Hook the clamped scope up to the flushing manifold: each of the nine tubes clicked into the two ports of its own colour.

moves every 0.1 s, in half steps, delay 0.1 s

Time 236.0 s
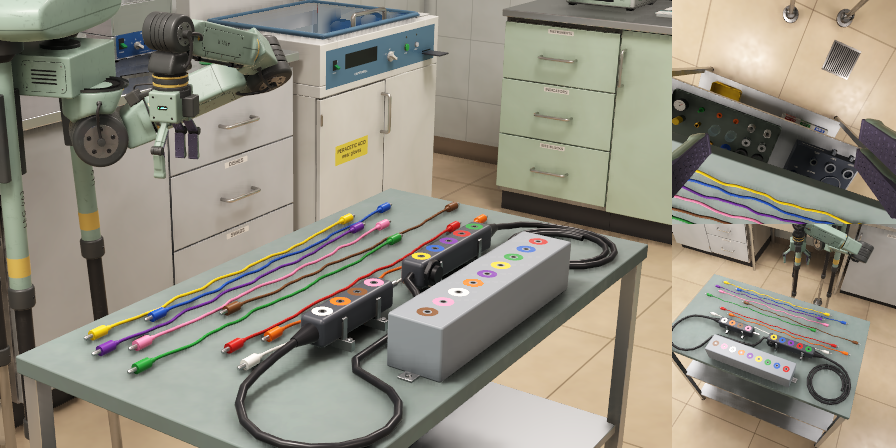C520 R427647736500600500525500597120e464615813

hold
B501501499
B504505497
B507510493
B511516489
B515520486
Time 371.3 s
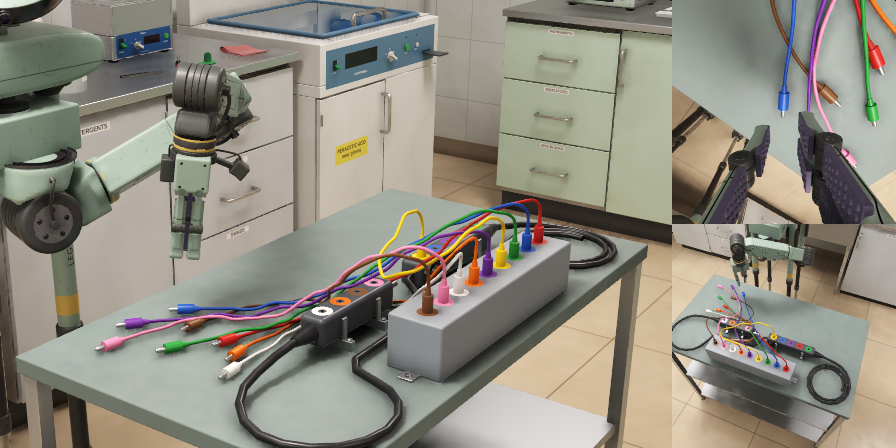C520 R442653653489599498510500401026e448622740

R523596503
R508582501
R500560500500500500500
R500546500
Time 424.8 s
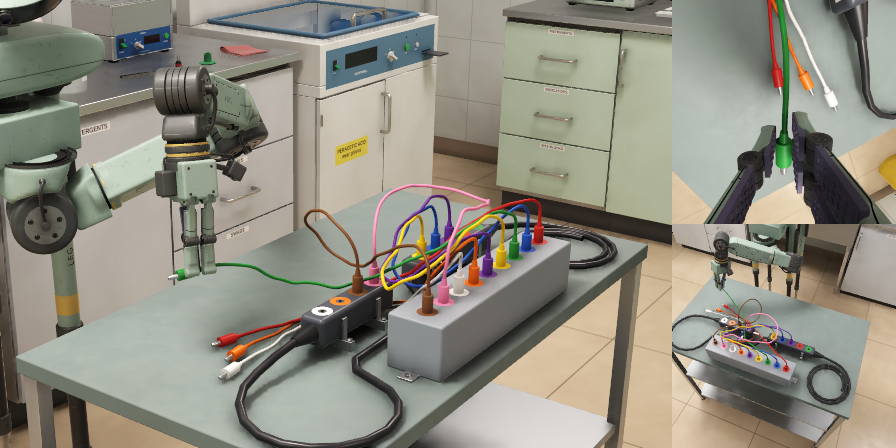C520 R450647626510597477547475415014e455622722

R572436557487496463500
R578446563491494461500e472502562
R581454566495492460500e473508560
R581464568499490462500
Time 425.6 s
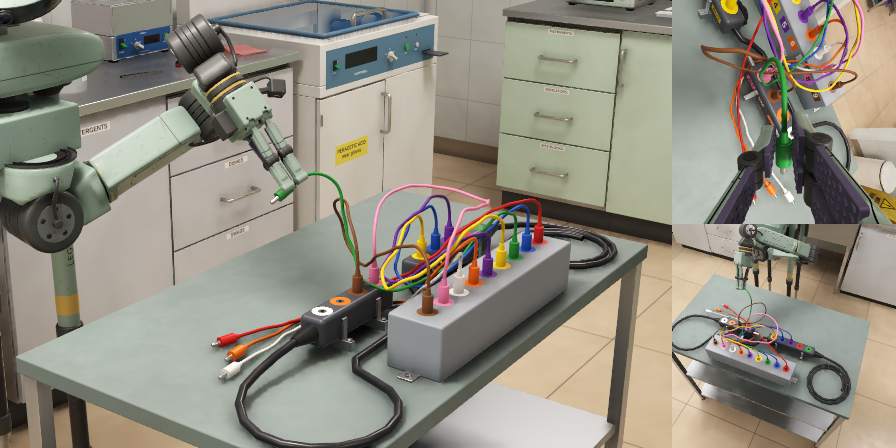C520 R483625652560575472531445422014e443623749

R586482572512488464500
R586486572512488466500
R586488572514488466500
R586490574518490465500
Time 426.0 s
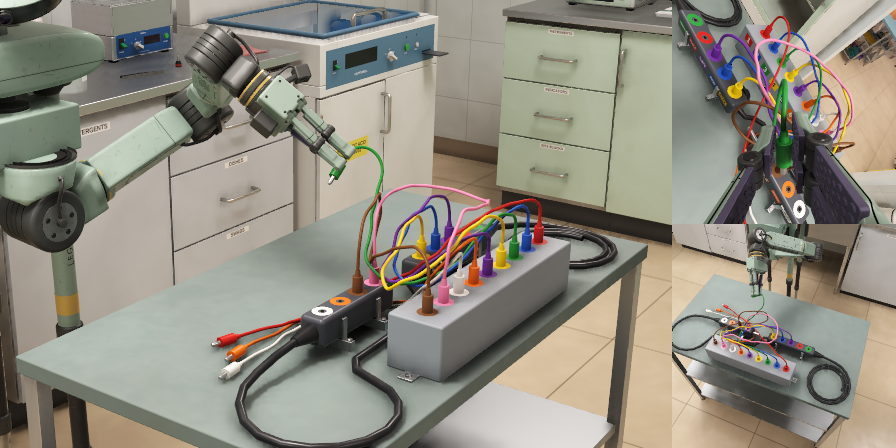C520 R502621668580558483524444420014e437626757

R584492574520490467500
R586496574520492469500
R581498568521494471500
R550500542514498482500
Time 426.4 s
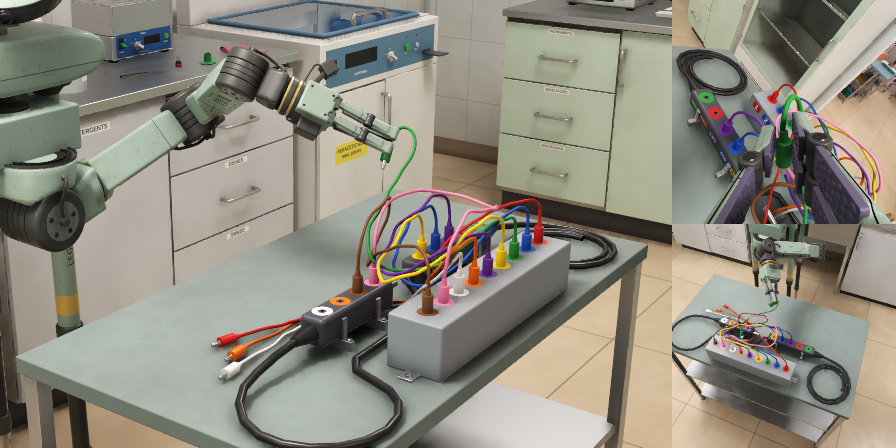C520 R520619684592539496517451414014e433630764

hold
R502500500
hold
hold
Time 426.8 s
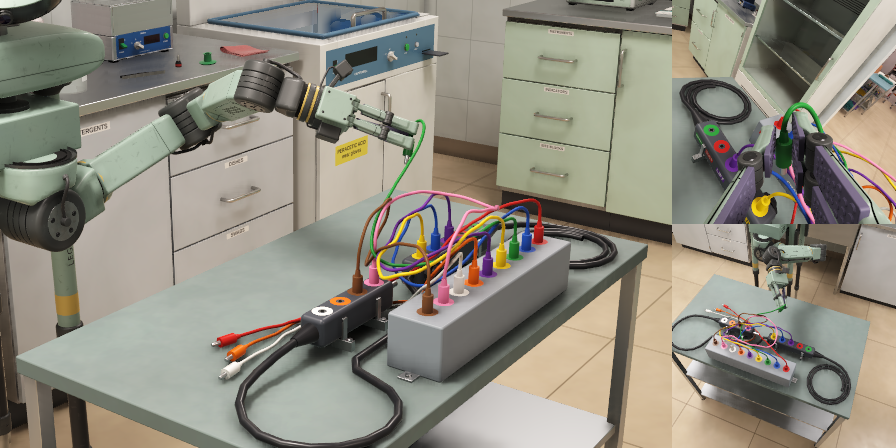C520 R527619689595532499514455412014e431632766

R534504528511500491500
R570510560522500481500
R586520574528504478500e485536524
R584530572529508478500e481540527
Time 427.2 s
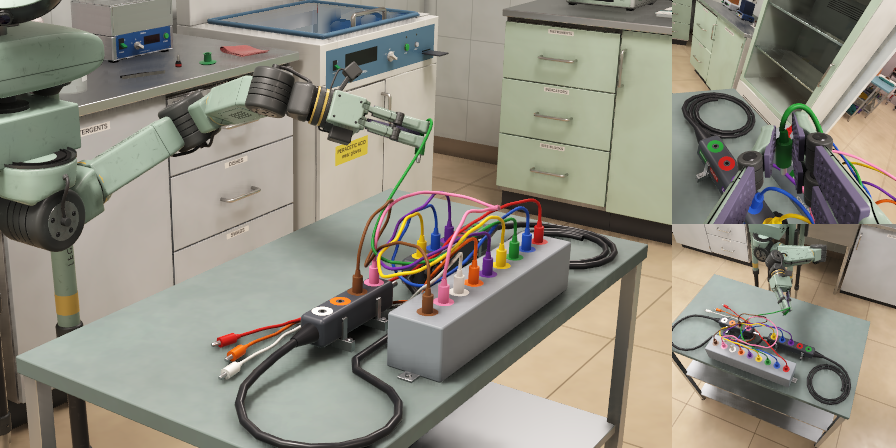C520 R534620695597526501511462408014e431634767

R577542565530514482500e481546527
R570556562529520486500e479550527
R559574551527526491500e479552525
R545590539525528493500e477546523
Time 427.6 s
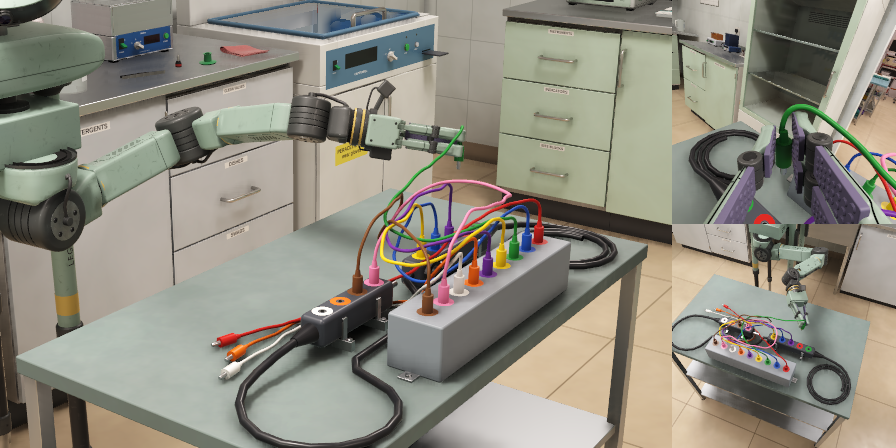C520 R550628708599514495498481402014e427643772

R530604527522528495500e474540521
R518602514516526498500e478534517
R507566507510518499500e487520510
Re496504502
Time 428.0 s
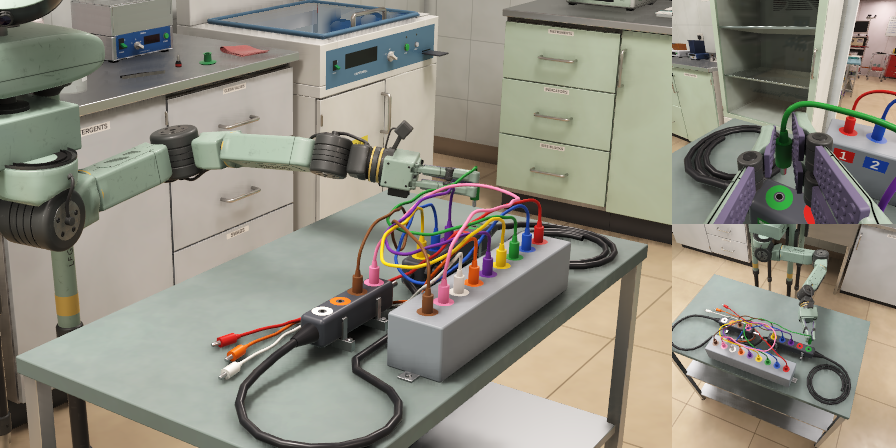C520 R558649714597512477478497403014e423652776

hold
R500500500
hold
hold
